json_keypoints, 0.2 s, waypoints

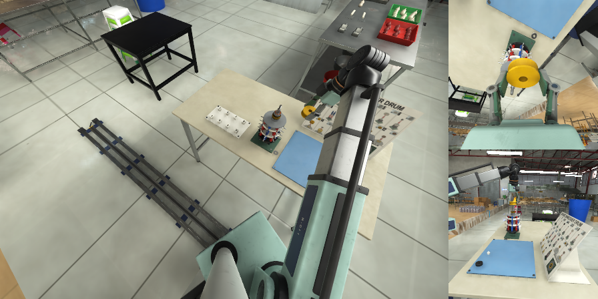R 533 421 309, -15 20 -97, -67 -74 -5, 57. Base. Camera -10 226 783, 26 42 -87, 85 -53 0
{"arm": {"points": [550.9, 396.4, 424.8, 559.2, 449.2, 310.6, 507.4, 392.0, 306.6]}, "base": [0.0, 0.0, 0.000]}

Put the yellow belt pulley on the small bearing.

{"arm": {"points": [523.3, 462.6, 435.3, 523.7, 510.2, 320.1, 479.8, 459.1, 318.6]}}
